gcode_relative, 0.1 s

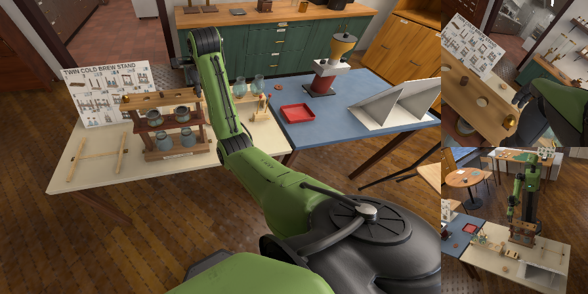R 674 -188 318, 6 -1 -100, 99 -9 6, 68, tips 15 5 125, 24 88 125, 6 88 125, -10 40 66. Base. Head -25 52. Camera 118 -32 685, 56 -26 -79, -42 -91 0

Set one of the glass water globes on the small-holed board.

G91 G1 X-0.4 Y-5.4 Z7.3 A0.3 B0.5 C-1.0 S68.1
